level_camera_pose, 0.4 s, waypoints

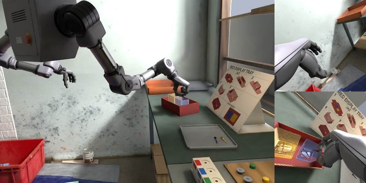R 247 346 1179, -1 100 0, 100 1 7, 0, tips 16 37 108, 21 51 110, 5 44 65, -12 42 58, -28 39 53. L -492 280 1435, 8 97 23, -31 24 -92, 70, tips 15 -4 124, 24 -89 125, 5 -89 125, -15 -90 122, -37 -90 109. Base. Camera 450, -1 25 97, 100 5 0
R562587545499600500600501507000t500500500i500500500m500500500r500500500l500500500 L377570609508597523469524408070t500500500i500500500m500500500r500500500l500500500 B500500500

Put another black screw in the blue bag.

R562591550500600500599500512000t500498500i500504500m500499503r500500503l500499502 L377570609507597523469524408070t500499500
